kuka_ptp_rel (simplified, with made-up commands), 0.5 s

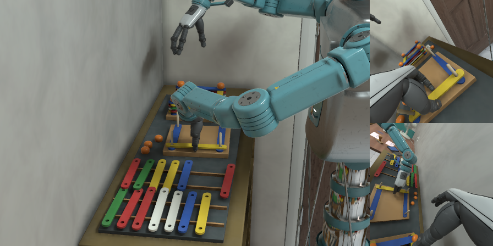R joints 81 50 -59 96 88 -74 -7, 524 -211 282, 1 0 -100, 64 77 0, 96, tips 15 -12 123, 21 106 124, 4 106 125. L joints 67 22 -80 75 93 -55 -47, 481 23 45, 0 0 -100, -1 100 0, 15, tips 15 -26 124, 15 -68 125, 7 -42 69. Torso joints 389. Base. Camera 317 1619 834, 11 -91 -41, -99 -12 -1

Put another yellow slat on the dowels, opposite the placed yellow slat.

L: PTP_REL {A1 -0.07, A2 13.28, A3 0.24, A4 16.74, A5 -8.63, A6 4.38, A7 20.16}
L: GRIP(14.8)
L: SET_middle({middle_x 0.0, middle_y 1.1, middle_z 3.3})
